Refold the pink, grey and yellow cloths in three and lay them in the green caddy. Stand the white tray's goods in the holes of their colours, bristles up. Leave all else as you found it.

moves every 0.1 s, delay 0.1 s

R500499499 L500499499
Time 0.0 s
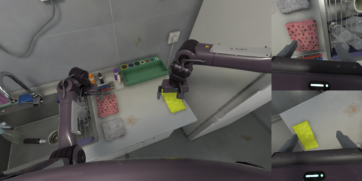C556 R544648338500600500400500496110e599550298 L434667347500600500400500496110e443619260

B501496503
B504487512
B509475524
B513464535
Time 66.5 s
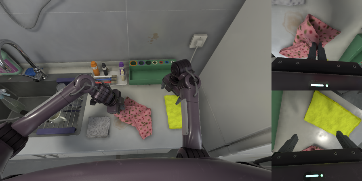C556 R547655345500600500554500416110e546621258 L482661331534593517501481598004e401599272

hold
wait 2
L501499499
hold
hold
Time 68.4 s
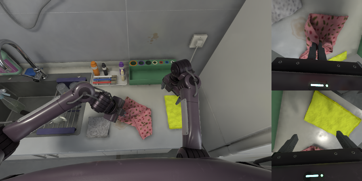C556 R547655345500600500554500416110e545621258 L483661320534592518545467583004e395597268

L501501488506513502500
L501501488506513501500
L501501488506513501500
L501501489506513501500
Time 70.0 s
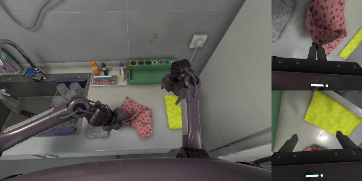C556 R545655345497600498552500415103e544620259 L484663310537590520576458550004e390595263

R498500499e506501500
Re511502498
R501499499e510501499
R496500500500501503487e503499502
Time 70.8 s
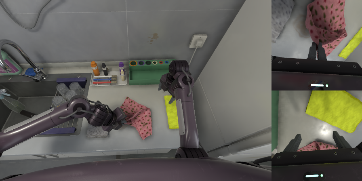C556 R539657346489599496548502412090e545621259 L484663310538590520576457550004e390595263

Re508501503
R499500499500501501484
R488502499498503505500
R480504500497505508500e487495507
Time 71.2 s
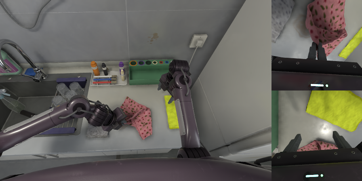C556 R537657346486599495546502411086e544620260 L484662310537590520576458550004e390595263

R485502501498504506500e495496507
Re503499506
Re508500506
hold
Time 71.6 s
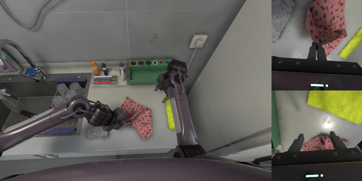C556 R533658346480598494542503409074e545620261 L484663310538590520576457550004e390595263

Re508498507
R497500499499501501484
R487502501498504506500
R480504501497505509500e484495509
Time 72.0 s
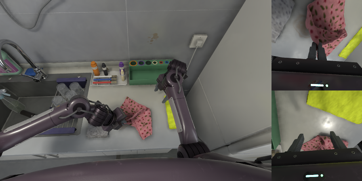C556 R531658347476597493540503408070e545619263 L484663310537590520576458550004e390595263

R487502500498503505500e494496509
Re503497508
hold
R501500498500500500487e505498508
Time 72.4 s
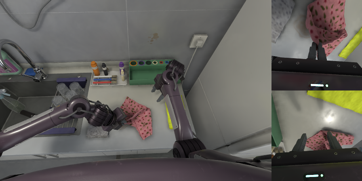C556 R528659347472596492537503407058e544618265 L484663310538590520576457550004e390595262

R494501499499502503500e499496510
R486502501497504507500
R486501501497504506500
R494500499e496497506
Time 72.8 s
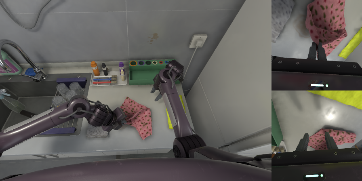C556 R523660347465593490533503405045e542617268 L484663310537590520576458550004e390595262

Re503498507
R499500499500501501493
R494501500499502503500
R492501500499502504500
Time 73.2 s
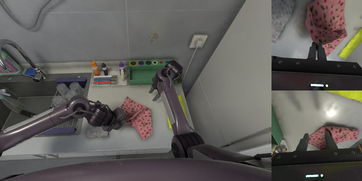C556 R522660347463592491531503405045e541616270 L484663310537590520576457550004e390595263

R495500499
R499499499
hold
hold
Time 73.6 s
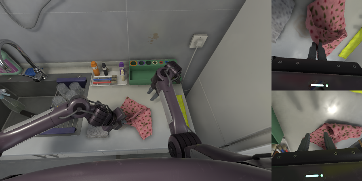C556 R520661348460591490530503405038e540616269 L484663310538590520576457550004e390595263

hold
hold
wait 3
R501498499
hold
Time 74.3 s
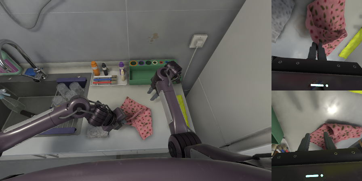C556 R520660348460591490530503405038e540616270 L484663310538590520576457550004e390595263

hold
hold
Re503498506
Re506496510
Re507495511
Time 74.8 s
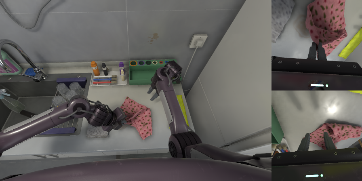C556 R520660348460591491530503405038e542615271 L484663310538590520576457550004e390595263

Re506495510
hold
Re503497506
R501499498
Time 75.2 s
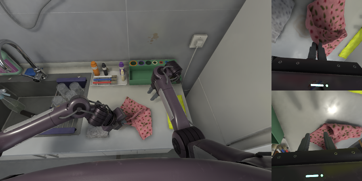C556 R520660348460591491530503405038e544614274 L484663310538590520576457550004e390595262

hold
hold
hold
R501500499500500499500
R503500500500500498500
